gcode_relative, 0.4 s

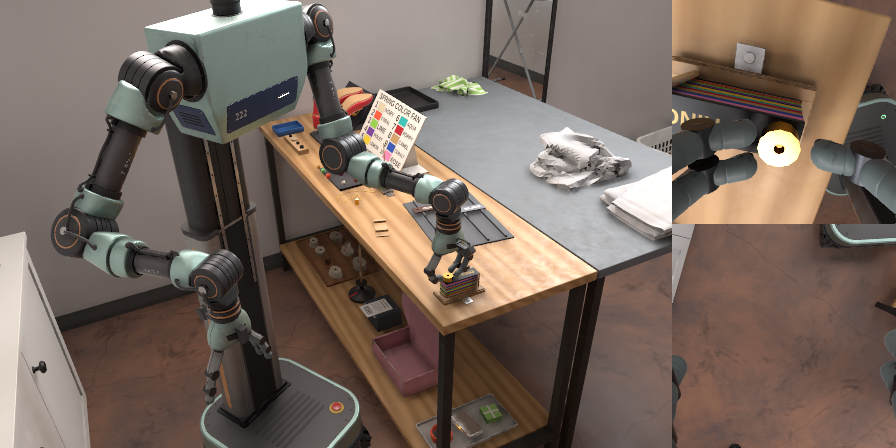R 347 -385 146, 0 0 -100, 0 100 0, 126, tips 0 -75 146, 12 74 147, -12 74 147. L 490 200 63, 0 1 -100, -34 -94 -1, 31, tips 0 25 130, 12 -24 130, -12 -24 131. Base. Camera 1056 -906 976, -55 66 -51, 79 60 -7

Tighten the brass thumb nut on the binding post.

T2 G91 G1 X1.6 Y0.5 Z0.1 A-0.1 B-0.1 C45.1 S31.6
